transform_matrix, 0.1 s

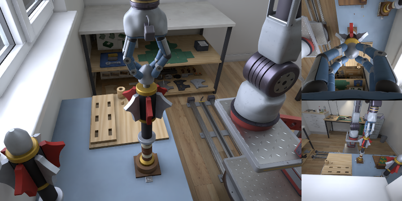R 726 86 409, -1 0 -100, 100 -1 -1, 19, tips 19 -18 146, 18 17 146, -18 16 146, -18 -17 146. Base. Camera 791 545 686, -13 -77 -63, -99 16 1
matrix: 0.014 1.000 -0.011 0.726 1.000 -0.014 0.001 0.086 0.001 -0.011 -1.000 0.409; gripper: 0.019; thumb: 0.019 -0.018 0.146; index: 0.018 0.017 0.146; middle: -0.018 0.016 0.146; ring: -0.018 -0.017 0.146
base: 0.000 0.000 0.000

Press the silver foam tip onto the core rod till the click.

matrix: 0.014 1.000 -0.011 0.726 1.000 -0.014 0.001 0.086 0.001 -0.011 -1.000 0.407; gripper: 0.001; thumb: 0.018 0.002 0.137; index: 0.019 -0.011 0.132; middle: -0.017 -0.012 0.131; ring: -0.017 0.011 0.132
